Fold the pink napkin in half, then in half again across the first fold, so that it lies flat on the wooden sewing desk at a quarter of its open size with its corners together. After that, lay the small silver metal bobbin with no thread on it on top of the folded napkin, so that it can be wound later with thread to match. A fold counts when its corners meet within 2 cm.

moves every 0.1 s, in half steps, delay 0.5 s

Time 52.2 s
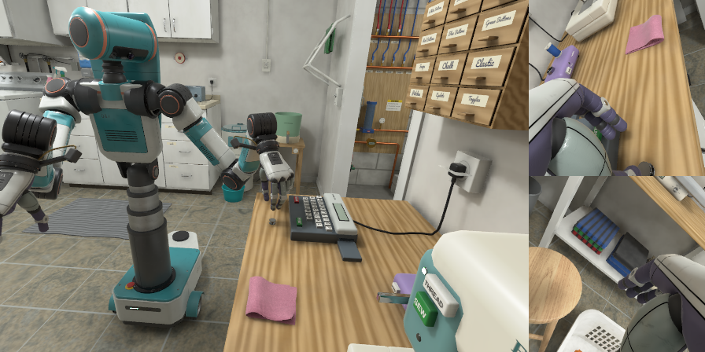C520 R386578357500600500495500400093t515490622i521603619m504605623r487605619l472601598e339577430 L508581419500600500454500589038t515479622i524426623m506426623r491469578l482468571e476590494

L498498500
hold
L501512504
L504538512
L506552515
L506552511
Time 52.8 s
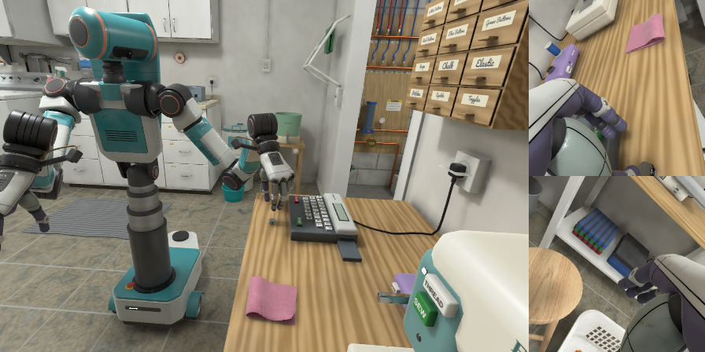C520 R386578357500600500495500400093t515490622i521603619m504605623r487605619l472601598e340577430 L509581419500600501454500589038t515479622i524426623m506426623r491469578l482468571e476590494

L503546508
L501536504
L500524502
hold
hold
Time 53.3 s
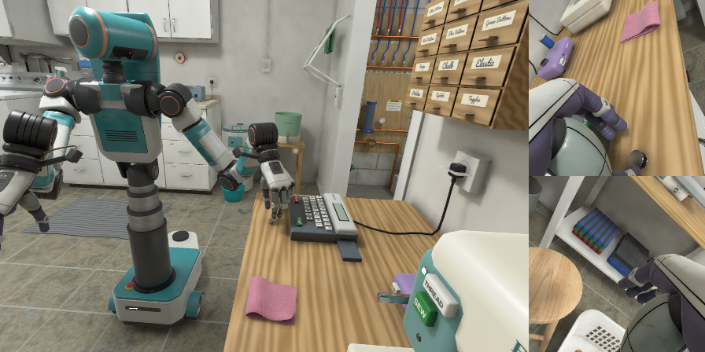C520 R386578358500600500495500400093t515490622i521603619m504605623r487605619l472601598e340578430 L509591421500600501454500589038t515479622i524426623m506426623r491469578l482468571e470593499

Lt500499500i500503500m500502500
Lt500495500i500506500m500505500
Li500506500
Li500506500m500505500
Lt500496500i500506500m500505500
Li500506499m500505500
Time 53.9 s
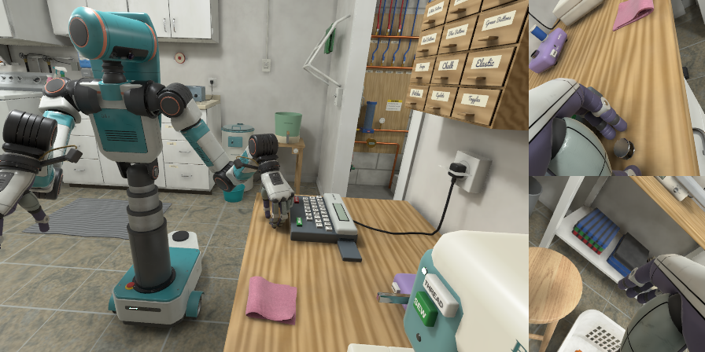C520 R386578358500600500495500400093t515490622i521603619m504605623r487605619l472601598e340577430 L510597422500600501454500589038t515479622i524427623m506426623r491469578l482468571e467595501

Lt500496500i500506499m500505500
Lt500496500i500505499m500505500
Lt500495500i500502500m500505500
Lt500495500i500501500m500505500
Lt500495500m500505500
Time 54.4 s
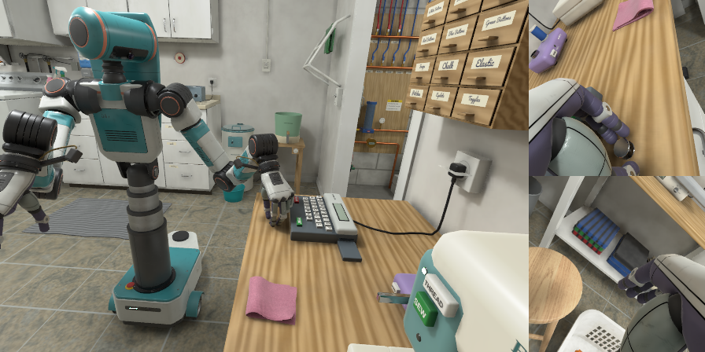C520 R386578358500600500495500400093t515490622i521603619m504605623r487605619l472601598e340577430 L510597422500600501454500589026t515475622i524435623m506433623r491469578l482468571e467595501

Lt500494500i500503499m500503500
Lt499499500i500505499m500500499
Li500504499m500499499
Lt500494498i499497501m500503499l501499500
L500502500t501488496i499498500m500506498r500501497l501500498
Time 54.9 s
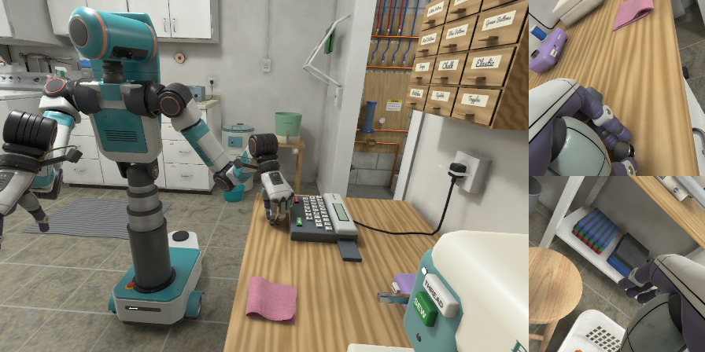C520 R386578358500600500495500400093t515490622i521603619m504605623r487605619l472601598e340577430 L510596422500600501454499589015t516471622i524440622m506440623r491469578l482468571e467595501

Lt501484495i499501500m499508498r500501496l502501496
Li499504499m499508497r500501496l502501496
Lt500487496r500501496l502501496
Lt500488496m500509496r500501496l502501496
Lr500501496l501501496
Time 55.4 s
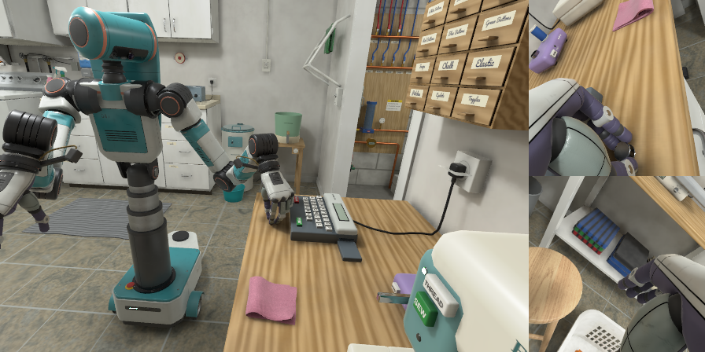C520 R386578358500600500495500400093t515490622i521603619m504605623r487605619l472601598e340578430 L510596422500600501454499589014t515470622i524441622m507440623r492469578l482468570e467595501

Lr500501496l501501496
Lr500501496l501500497
Lr500501496l501500497
L500494500r500501496
L500486500
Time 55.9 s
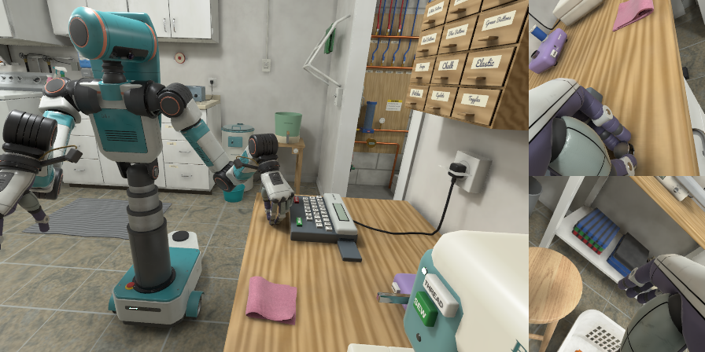C520 R386578358500600500495500400093t515490622i521603619m504605623r487605619l472601598e340577430 L510596422500600501454500589012t516468622i523441622m506440623r492470573l483470564e467595501

L500474500r500500496l500499499
L498464502
L500456502
L500452500
L500458500
L500466500t499488496r500500497l500499500e524482497
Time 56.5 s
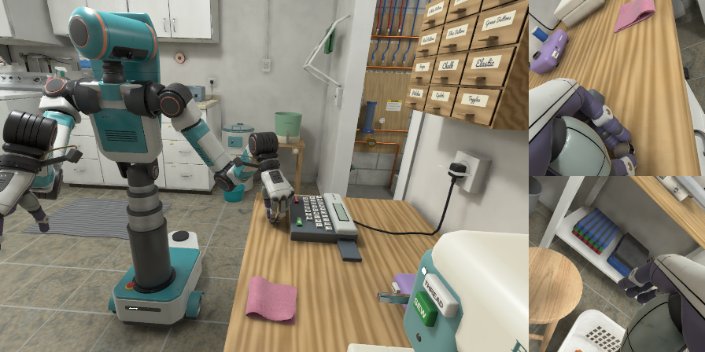C520 R386578358500600500495500400093t515490622i521603619m504605623r487605619l472601598e340578430 L510595422500600501454500589012t516468622i523441622m507440623r492472567l484470558e468595501

L500482502e519484505
R500498502 L501494504
hold
hold
hold
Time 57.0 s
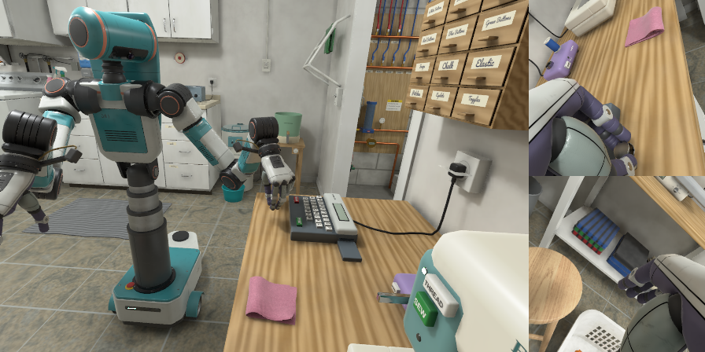C520 R386578357500600500495500400093t515490622i521603619m504605623r487605619l472601598e340577430 L510583421500600500454500589012t516468622i523441622m507440623r492472565l483469557e474591497

R498498500
L498498484
L498496462500498500500
L501498439500494500500
L502498419500492500500
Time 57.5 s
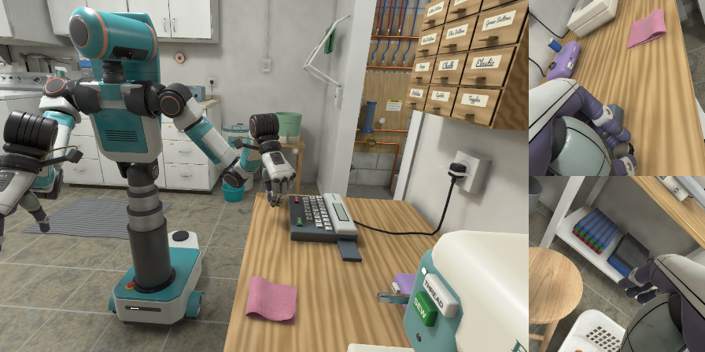C520 R387578358500600500495500400093t515490622i521603619m504605623r487605619l472601598e340577430 L510582422500600501454500589012t516468622i523441622m507440623r492472564l483469557e476589498

L500498405500492500500
L500498401498492500500
L501498399498492500500
L501498399498492500500t499489497m499510496
L501498399498492498500
